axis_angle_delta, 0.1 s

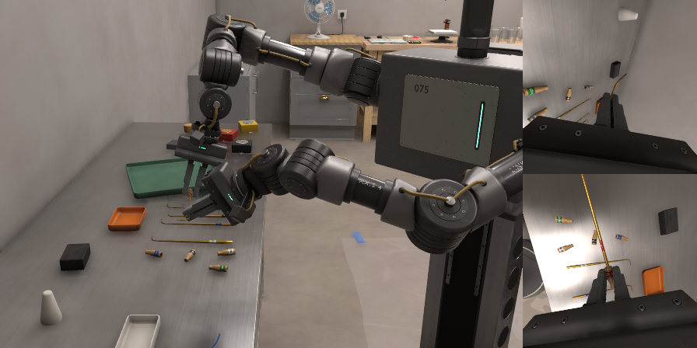R 533 -402 137, 31 -6 -95, 75 -60 28, 13. L 625 -273 153, 46 -72 -52, 35 -39 85, 2. Camera 1188 543 606, -64 -69 -35, -73 68 0

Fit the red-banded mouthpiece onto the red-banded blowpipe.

right position: 0.4 0.8 0.1; rotation: 0.73 -0.60 0.33 0.4; gripper: 0.0
left position: -0.1 -0.2 0.0; rotation: -0.57 0.36 -0.74 0.3; gripper: 0.0
